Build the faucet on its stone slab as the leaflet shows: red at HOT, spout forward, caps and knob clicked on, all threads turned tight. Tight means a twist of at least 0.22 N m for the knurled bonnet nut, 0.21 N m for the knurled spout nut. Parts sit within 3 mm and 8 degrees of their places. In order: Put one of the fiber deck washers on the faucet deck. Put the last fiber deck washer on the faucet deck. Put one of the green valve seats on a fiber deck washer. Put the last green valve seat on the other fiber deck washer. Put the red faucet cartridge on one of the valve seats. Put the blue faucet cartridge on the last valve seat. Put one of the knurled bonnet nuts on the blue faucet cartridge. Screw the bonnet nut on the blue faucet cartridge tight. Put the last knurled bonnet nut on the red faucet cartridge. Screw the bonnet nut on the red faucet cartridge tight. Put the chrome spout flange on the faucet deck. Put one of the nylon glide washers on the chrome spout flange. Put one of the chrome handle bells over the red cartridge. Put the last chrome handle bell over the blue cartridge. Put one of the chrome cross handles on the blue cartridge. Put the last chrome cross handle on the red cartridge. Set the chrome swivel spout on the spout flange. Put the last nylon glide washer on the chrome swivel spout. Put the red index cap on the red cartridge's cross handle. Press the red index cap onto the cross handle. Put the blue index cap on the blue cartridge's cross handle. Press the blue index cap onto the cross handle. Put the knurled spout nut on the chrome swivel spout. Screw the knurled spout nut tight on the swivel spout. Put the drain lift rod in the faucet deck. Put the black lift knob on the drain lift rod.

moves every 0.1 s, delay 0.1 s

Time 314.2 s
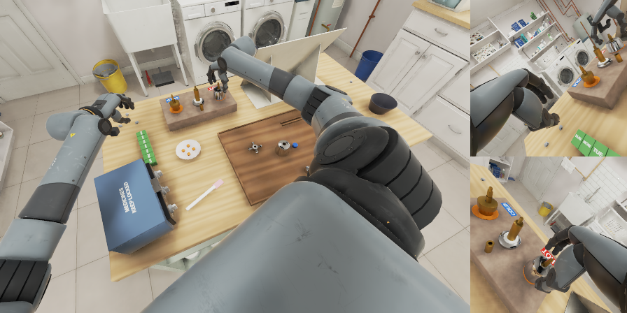C556 R484626429495600503431494572061t516508624i527585625m506585624r487540566e557577339 L405619379505588547491547412031t517477624i526429625m506429624r485429621e412589247 E460557

R516474482500495499500
R529495468500491499500e545491486
R536506462500489499500e550489480
R537508461500489499500
R536509461499489499500
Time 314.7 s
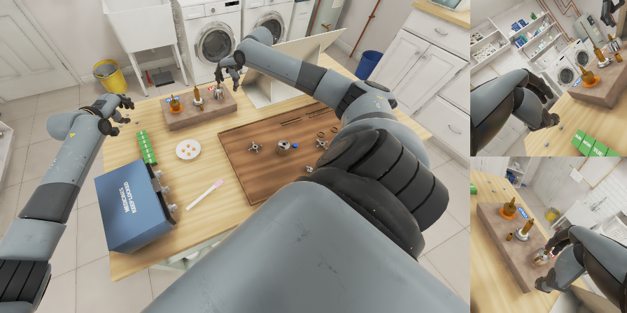C556 R498621414496600504421495561061t516508624i527585625m506585624r487540566e578571331 L405619379505588547491547412031t517477624i526429625m506429624r485429621e411589247 E460557

R535509461498488499500
R535509461499488499500
R535509461499489499500
R536509461499489498500
R537509461499489498500
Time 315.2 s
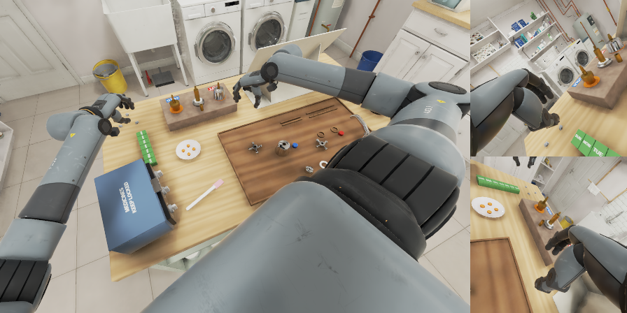C556 R518625393498600502410497543061t516508624i527585625m506585624r487540566e597561316 L405619379505588547491547412031t517477624i526429625m506429624r485429621e412589247 E460557

R536509461499489499500
R536509462499489499500
R537509462499489499500
R537509462498489499500
R537510462498489498500e513502465
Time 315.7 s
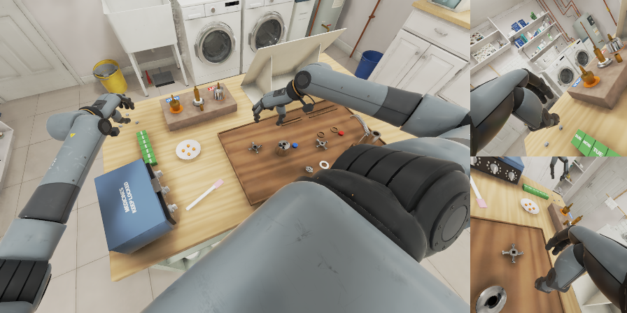C556 R535629374498600502403498526061t516508624i527585625m506585624r487540566e607562300 L405619379505588547491547412031t517477624i526429625m506429624r485429621e412589247 E460557

R535511464499489498500e511500466
R527516473499492499500e506503475
R517520483499495500500e502504487
R508515492e500503496
R503507498
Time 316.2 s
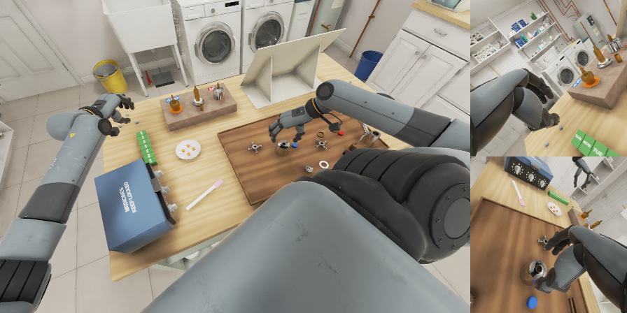C556 R549637359499600500401499511061t516508624i527585625m506585624r487540566e611564284 L405619379505588547491547412031t517477624i526429625m506429624r485429621e412589247 E460557

hold
hold
R501508500
R502517501
R502521501
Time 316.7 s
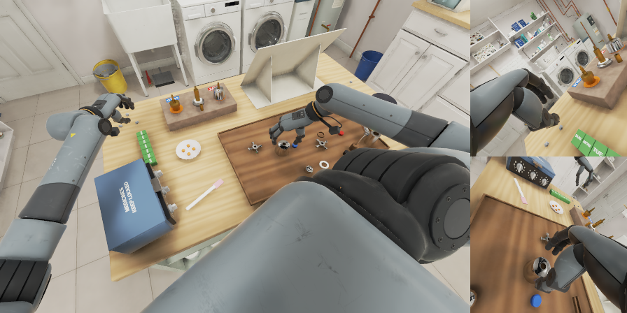C556 R549641359500600500401500512061t516508624i527585625m506585624r487540566e611565285 L405619379505588547491547412031t517477624i526429625m506429624r485429621e412589247 E460557

R501519500
R500511500
hold
hold
Rt501503500i500497500m500497500
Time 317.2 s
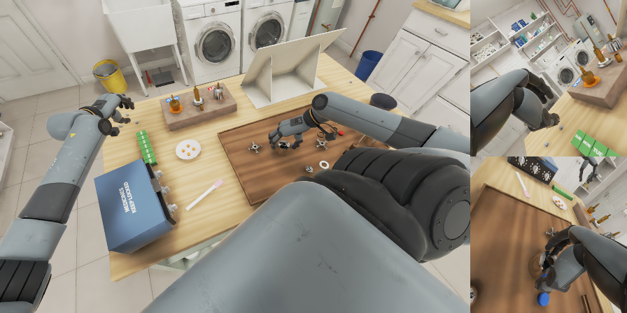C556 R549646359500600500401500512061t516508624i527585625m506585624r487540566e610568285 L405619379505588547491547412031t517477624i526429625m506429624r485429621e412589247 E460557

Rt501508500i499491500m500492500
Rt500512500i499488500m500488500
Rt500506500i500497500m500497500
Rt501513498i500496499m500496498r500500498
Rt502523495i499492498m500492497r500500497
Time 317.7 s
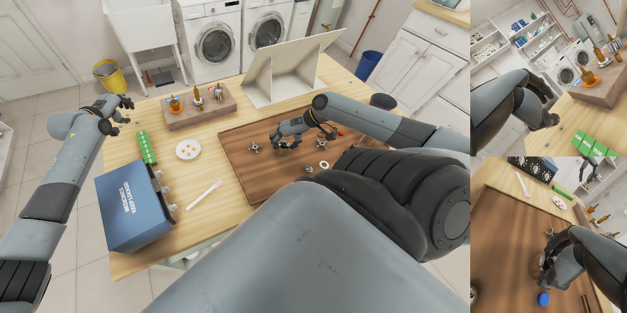C556 R549646359500600500401500512047t517515624i526578625m506578625r487540566e610567285 L405619379505588547491547412031t517477624i526429625m506429624r485429621e412589247 E460557

Rt502524495i499489498m500489497
Rt502525495i499485498m500486497r500500497
Rr500500497
hold
Rt502525494r500500497
